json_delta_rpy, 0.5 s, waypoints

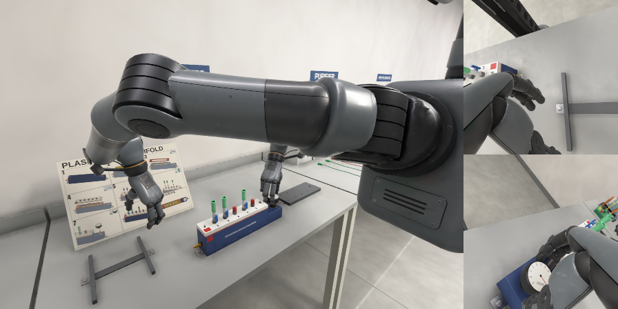R 480 47 87, 2 0 -100, -53 85 -1, 54, tips 17 12 124, 27 82 124, 6 82 125, -13 41 67. L 527 514 134, 37 24 -90, 67 60 44, 72, tips 17 -2 124, 28 -91 125, 6 -91 125, -13 -41 67. Base. Camera -87 522 491, 84 -44 -30, -47 -88 -2

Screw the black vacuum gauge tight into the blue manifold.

{"right": {"position": {"x": -0.3, "y": 2.0, "z": 1.2}, "rotation": {"roll": 0.3, "pitch": 0.8, "yaw": 61.5}, "grip": 0.55, "thumb": {"thumb_x": 0.0, "thumb_y": -0.8, "thumb_z": 0.0}, "index": {"index_x": -0.3, "index_y": -0.4, "index_z": 0.0}, "middle": {"middle_x": 0.0, "middle_y": -0.1, "middle_z": 0.0}, "ring": {"ring_x": -0.2, "ring_y": 0.1, "ring_z": -0.5}}, "left": {"position": {"x": -0.4, "y": 1.1, "z": -0.2}, "rotation": {"roll": -0.1, "pitch": 0.0, "yaw": 0.0}, "thumb": {"thumb_x": 0.1, "thumb_y": -0.1, "thumb_z": 0.0}, "index": {"index_x": 0.2, "index_y": -0.2, "index_z": 0.0}, "middle": {"middle_x": 0.0, "middle_y": -0.2, "middle_z": 0.0}, "ring": {"ring_x": -0.2, "ring_y": 0.0, "ring_z": 0.1}}}
